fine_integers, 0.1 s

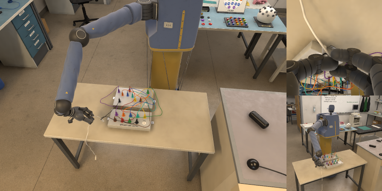R 738 -609 106, -33 50 -80, -84 -55 0, 0, tips 0 -5 156, 15 3 158, -15 2 158. Base. Camera 1490 -228 1249, -64 -1 -77, -1 100 0
73805,-60889,10603,-24004,12937,7936,0,0,-463,15554,1517,292,15760,-1517,218,15757,0,0,0

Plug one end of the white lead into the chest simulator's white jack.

72589,-60012,9723,-25367,11150,6929,0,0,1342,14227,1517,-1306,14670,-1517,-1311,14792,2,1,9
